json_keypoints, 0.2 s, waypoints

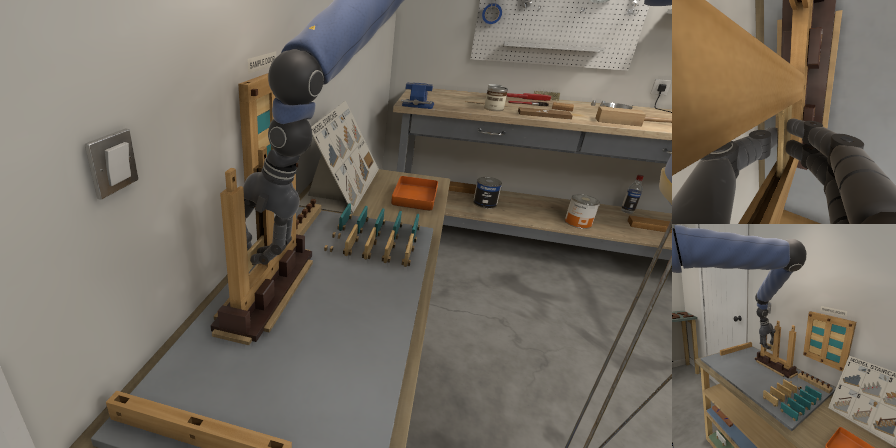R 856 -65 162, 31 0 -95, -95 3 -31, 4, tips 0 -15 177, 15 12 178, -15 12 177. Base. Camera 492 643 637, 23 -85 -46, -96 -28 4
{"arm": {"points": [818.3, -64.9, 276.1, 867.4, -65.5, 165.9, 844.2, -64.8, 158.2], "thumb": [0.0, -15.0, 177.0], "index": [15.2, 11.6, 177.7], "middle": [-15.2, 12.4, 177.3]}, "base": [0.0, 0.0, 0.000]}

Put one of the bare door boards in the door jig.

{"arm": {"points": [817.0, -65.6, 246.7, 868.5, -66.0, 137.4, 841.8, -65.2, 128.4], "thumb": [0.0, -17.5, 177.1], "index": [15.2, 13.8, 177.9], "middle": [-15.2, 14.6, 177.4]}, "base": [-0.1, 0.5, 0.000]}
